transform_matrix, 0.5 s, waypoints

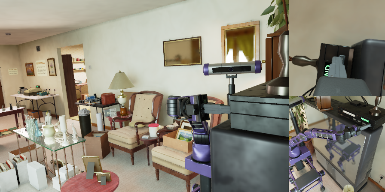R 637 496 1442, 24 97 11, 3 11 -99, 0. Camera 1203 785 1593, -66 -73 -16, -73 68 -8
matrix: 0.971 0.034 0.236 0.637 -0.238 0.109 0.965 0.496 0.007 -0.993 0.114 1.442; gripper: 0.000

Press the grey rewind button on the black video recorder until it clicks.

matrix: 0.972 0.031 0.234 0.637 -0.236 0.097 0.967 0.496 0.008 -0.995 0.102 1.440
